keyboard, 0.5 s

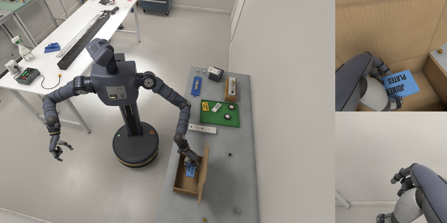R -634 1074 448, 56 77 -31, -48 0 -88, 47, tips 15 4 124, 15 89 126, 6 43 75, -10 40 66, -21 39 60. L 159 1166 389, -11 83 -54, -98 0 20, 30, tips 15 -16 124, 15 -77 125, 6 -45 62, -11 -43 56, -22 -42 51. Base. Camera 2126, 0 81 59, 100 -1 0

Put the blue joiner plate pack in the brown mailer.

L> a9 f66 s44 e1 x15 thumb -1 0 0 index 1 1 0
